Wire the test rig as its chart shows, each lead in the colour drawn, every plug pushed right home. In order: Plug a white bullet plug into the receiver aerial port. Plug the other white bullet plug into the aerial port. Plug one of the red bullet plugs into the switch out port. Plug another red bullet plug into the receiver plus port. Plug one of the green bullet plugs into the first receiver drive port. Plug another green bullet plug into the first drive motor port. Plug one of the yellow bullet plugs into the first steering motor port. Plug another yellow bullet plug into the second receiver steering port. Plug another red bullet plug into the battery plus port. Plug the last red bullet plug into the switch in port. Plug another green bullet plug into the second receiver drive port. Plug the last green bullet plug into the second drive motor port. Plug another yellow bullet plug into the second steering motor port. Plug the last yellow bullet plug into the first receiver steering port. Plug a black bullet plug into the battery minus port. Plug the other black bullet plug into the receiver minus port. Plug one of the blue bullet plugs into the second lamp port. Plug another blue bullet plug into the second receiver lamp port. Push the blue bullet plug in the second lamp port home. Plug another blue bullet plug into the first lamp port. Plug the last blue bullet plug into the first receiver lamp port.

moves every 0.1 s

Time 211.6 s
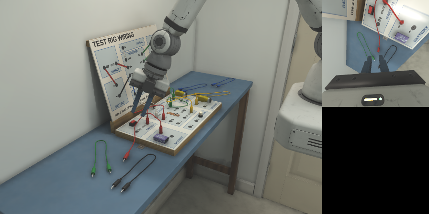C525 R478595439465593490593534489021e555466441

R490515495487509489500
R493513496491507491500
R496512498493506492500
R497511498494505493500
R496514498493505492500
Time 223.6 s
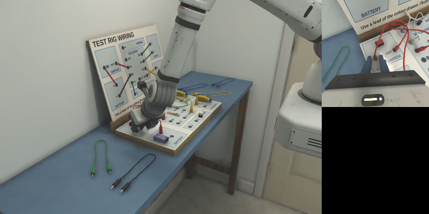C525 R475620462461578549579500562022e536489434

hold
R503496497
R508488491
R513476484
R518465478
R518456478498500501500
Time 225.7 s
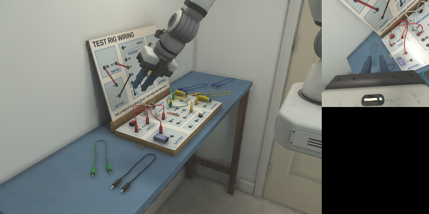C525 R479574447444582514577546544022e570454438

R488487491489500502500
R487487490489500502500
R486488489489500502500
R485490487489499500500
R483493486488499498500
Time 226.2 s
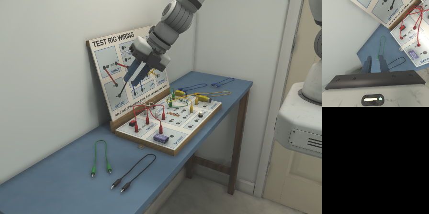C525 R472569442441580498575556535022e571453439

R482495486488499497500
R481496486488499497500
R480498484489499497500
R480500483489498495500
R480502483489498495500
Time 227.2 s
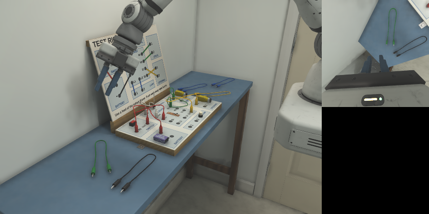C525 R454572427457584466585550517022e553467442

R489517491494499490500
R492520493495499490500
R492520494495499490500
R494521495495500490500
R496521496496501489500
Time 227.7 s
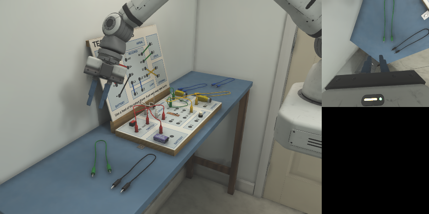C525 R449582424473586458592536514022e542479443

R497521497498501489500
R497521497498500489500
R498522498498500489500
R498525498499501489500
R498526498500501489500
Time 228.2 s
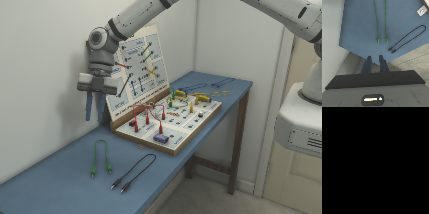C525 R448593423489589455598518512022e534493443

R498527497501500489500
R498529497501500490500
R497533497501501491500
R497533497501501494500
R498527498501500496500
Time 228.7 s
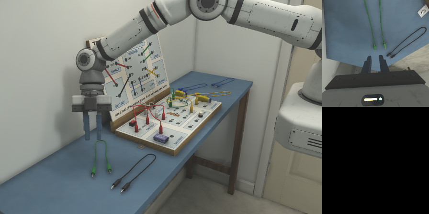C525 R447608421504590456599501511022e526512442

R499517499
hold
hold
hold
hold
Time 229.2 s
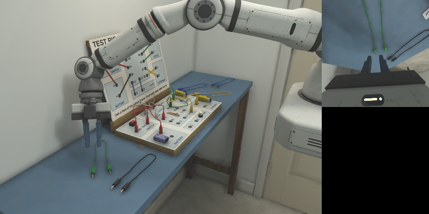C525 R446613421505590456599500511022e525516442

R500489497496500500500
R500482494491500499500
R500490489488500499500
R501509484486500498500
R501520481484500498500
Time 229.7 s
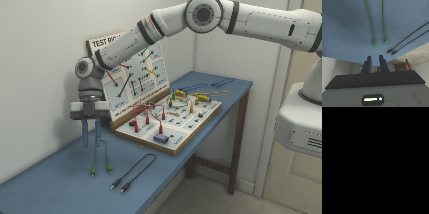C525 R446611416507581442599500511022e525519444

R501522482484500498500
R501527489487500498500
R501533494490500499500
R500531499
R500522500
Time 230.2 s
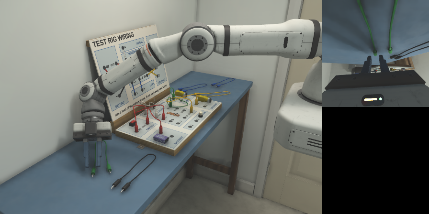C525 R446625412508570429599500512022e523539446

R500513500
R501509499
R500505500
hold
hold
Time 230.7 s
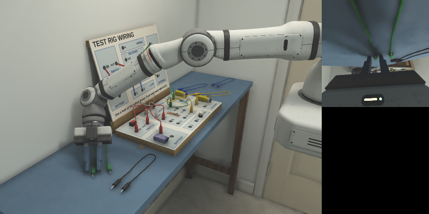C525 R446628412508569429599500511022e523543446

R500501500500500500478
hold
hold
hold
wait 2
R500500500
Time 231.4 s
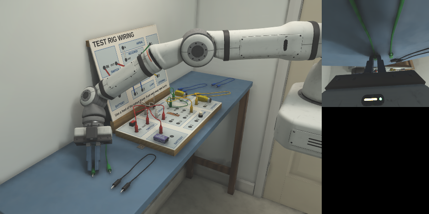C525 R447628412508569428599500512010e523543446

R500498500
R500493500
R500484500
R500476499
R500472500
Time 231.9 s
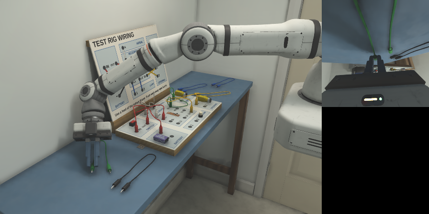C525 R446623412508569428599500511010e523537446

R501473500
R501482500
hold
hold
hold
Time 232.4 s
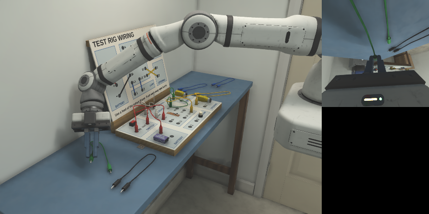C525 R447616412508569429599500511010e523530446

hold
hold
R506494498
R513487496
R522473494
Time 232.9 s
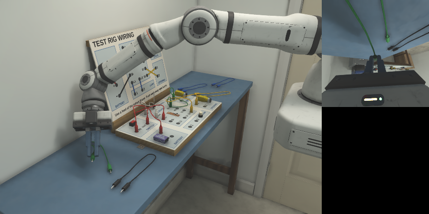C525 R449613411508569428599500511010e524525446

R529463493
R532453495
R531449498
R528446503
R526446506
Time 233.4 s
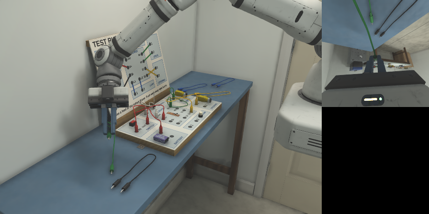C525 R463591409507570429599501511010e533495444

R525446510
R525447512
R525448516
R526450519
R527452524
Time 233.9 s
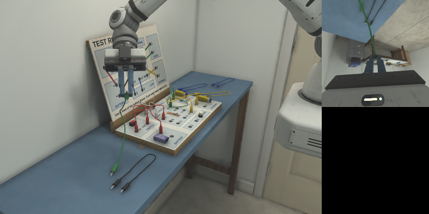C525 R476566416507570428599501511010e548473447

R528454527
R528457531
R530460533
R531465536
R532468538
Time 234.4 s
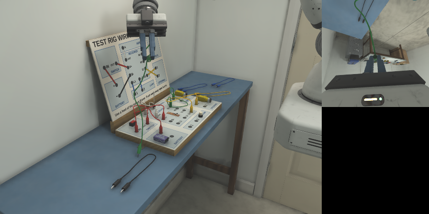C525 R490545430507569428599501511010e565459452

R533473541
R534477543500500499500
R535482545500502499500
R535485546500506499500
R536488546500510500500
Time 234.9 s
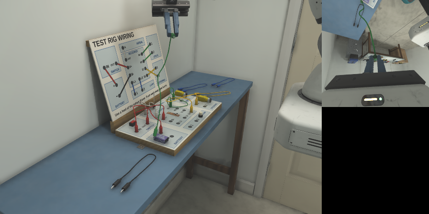C525 R508534451505569428600500507010e579451458

R535490546502513501500
R535493546503515502500
R535496546505517503500
R535498547507518504500
R534499547509517505500
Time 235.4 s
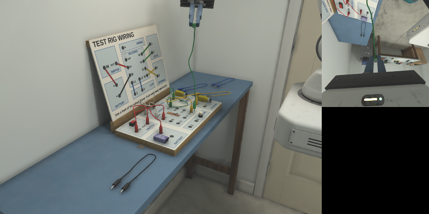C525 R526531474483573433598505481010e598444459

R533500545511516505500
R531502543513516505500
R530503542515515505500
R529503541515514505500
R528504541516514504500
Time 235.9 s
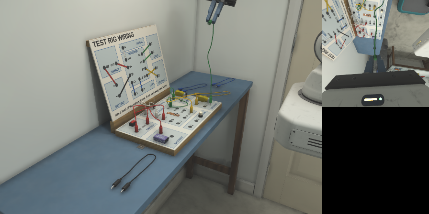C525 R542532494461582457589521458010e612440452

R529506542516514503500
R531507543517513502500
R532507546518513501500
R533508548518513500500
R534510549518513498500
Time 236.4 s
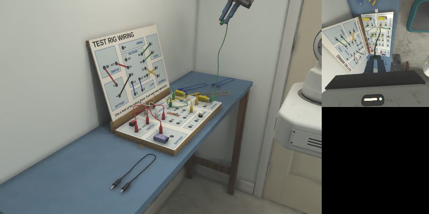C525 R557535515452587491577537448010e619439446

R536512551518512497500
R536513553518511496500
R536514553517510494500
R536516552516509493500
R535518552515508492500
